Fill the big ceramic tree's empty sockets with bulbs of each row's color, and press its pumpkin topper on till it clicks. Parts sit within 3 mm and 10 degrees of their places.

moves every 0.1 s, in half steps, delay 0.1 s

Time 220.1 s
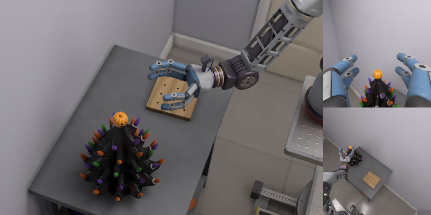C552 R510778486406490469468500595092t518446647i518554647m482554646r482446647e623708521

hold
hold
hold
hold
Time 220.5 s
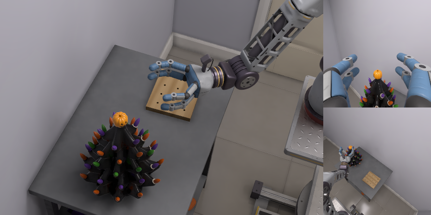C552 R510778486406490469468500595092t518446647i518554647m482554646r482446647e623708521

hold
hold
hold
hold
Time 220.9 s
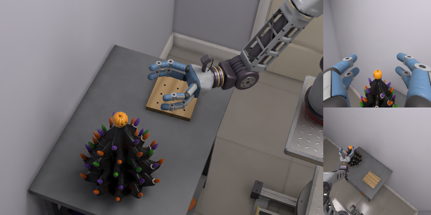C552 R510778486406490469468500595092t518446647i518554647m482554646r482446647e623708521

done
